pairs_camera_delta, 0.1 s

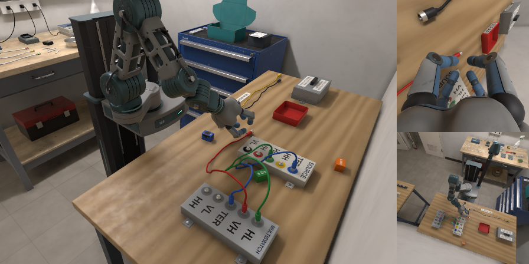R 164 -33 926, 63 31 71, 77 -19 -61, 32, tips 0 -26 158, 26 0 158, 0 25 158, -26 0 157. Base. Camera 583, 2 -81 -58

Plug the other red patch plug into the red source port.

position x=+2 y=+2 z=+4 rotation rx=-0.1 ry=-0.3 rz=-0.3 grip=+1 thumb thumb_x=+0 thumb_y=-1 thumb_z=+0 index index_x=+0 index_y=+0 index_z=+0 middle middle_x=+0 middle_y=+0 middle_z=+0 ring ring_x=+0 ring_y=+0 ring_z=+0 | base forward=+0 left=+0 turn_left=+0.0
